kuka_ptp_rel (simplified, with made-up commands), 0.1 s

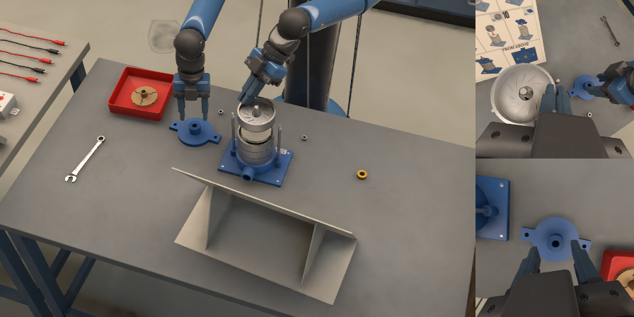R joints -1 -3 88 3 -73 -18, 453 -197 78, 19 6 -98, 31 -95 0, 52. L joints -32 -5 106 3 -61 -4, 475 -39 218, 53 -38 -76, -57 -82 1, 5. Torso joints 845. Base. Camera 1539 324 1426, -57 -21 -79, -32 95 -1

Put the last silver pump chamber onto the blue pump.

L: PTP_REL {A1 -0.06, A2 0.08, A3 -1.88, A4 0.01, A5 1.81, A6 -0.02}
L: GRIP(0.2)
